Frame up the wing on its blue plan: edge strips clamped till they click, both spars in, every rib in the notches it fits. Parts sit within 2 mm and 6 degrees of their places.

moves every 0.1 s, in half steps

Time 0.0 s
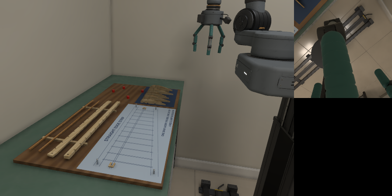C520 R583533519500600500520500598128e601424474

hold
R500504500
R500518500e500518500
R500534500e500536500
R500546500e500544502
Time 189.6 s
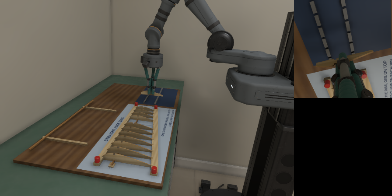C520 R514585511500600501595500531007e543461500

R477500391
R475500391
R477500393
R477500393
R477500393
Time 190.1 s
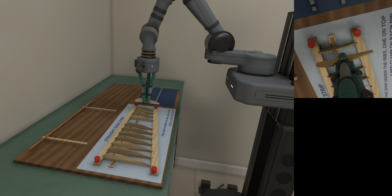C520 R507585482500600501595500531007e537460480

R477500391
R476500389
R478508399
R480520410
R487530436
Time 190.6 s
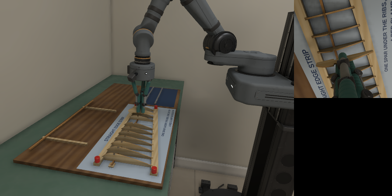C520 R501587454500600501595499531007e531463460

R492534468
R498526491
hold
R500502502
hold
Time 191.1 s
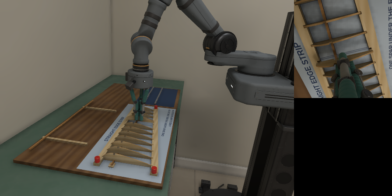C520 R500592450500600500595500531007e528467456

hold
R502500500
R504504499
R504506499
R502508500
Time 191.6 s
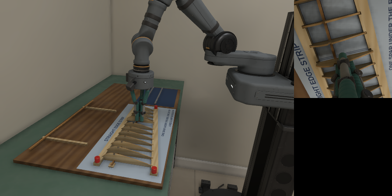C520 R500593450500600500595500531007e528467456

R498506500
R496504501
R496504501
R498506502
R500510500
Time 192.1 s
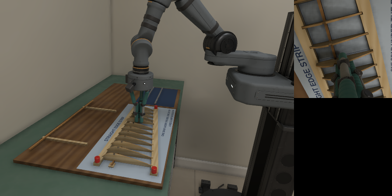C520 R500595450500600500595500531007e527468456

R500512500
R500508500
hold
hold
R500502500500500500511
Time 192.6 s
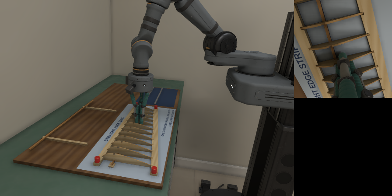C520 R500596450500600500595500531007e526469456

hold
hold
hold
R500496500
R500482500
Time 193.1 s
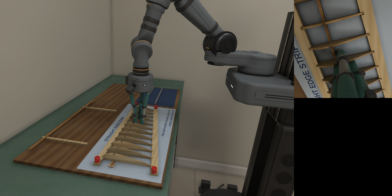C520 R500595450500600500595500531018e526469456

R498464500500498500520
R485454505500496502500
R462456515501492504500
R434474525503486507500
R410492533505482507500
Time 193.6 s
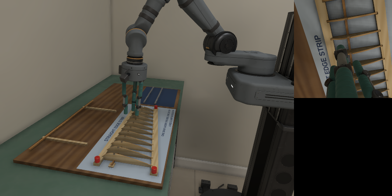C520 R490586454496600501592503539038e529465459

R399500536506480509500
R399500536506478511500
R399500536506478511500
R399500536506478511500
R397500536505478513500
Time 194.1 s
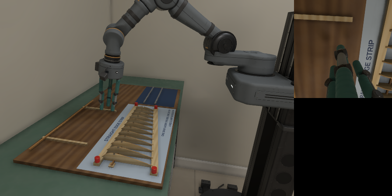C520 R462586464487599505582508557038e520476464

R397500536503478513500
R399500536504478511500
R397500536505478513500
R404502531505480513500
R417504528504482511500
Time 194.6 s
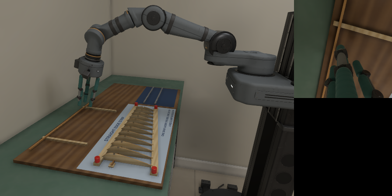C520 R436586474478597505568512572038e510495469

R445512517502488509500
R472520507
R487514502
hold
hold
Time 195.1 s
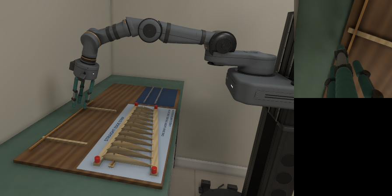C520 R431589476475597505565513575038e507506470

hold
R498518500
R498536500
R498534500
R498518502
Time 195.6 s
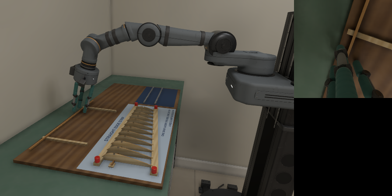C520 R430595476475597505565513575038e507510469

R500508502
R500508500500498500500
hold
hold
hold
R498502500
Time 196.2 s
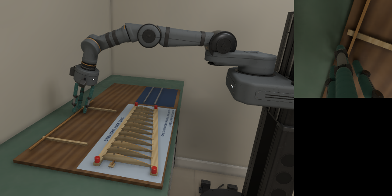C520 R431596476475597505565513575038e507511470

R498500500500500500469
hold
hold
R500498502
hold
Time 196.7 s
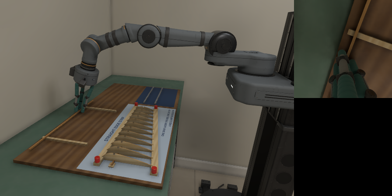C520 R430596476475597505565513575014e507511469

hold
hold
hold
R500498500
R500492500
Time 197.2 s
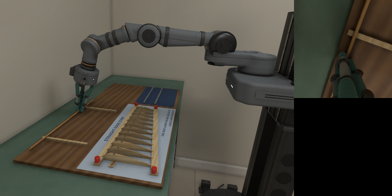C520 R430595476475597505565513575010e507511470

R502482498
R513466497
R526452495498500498500
R555460489497500493500
R583480484496500489500
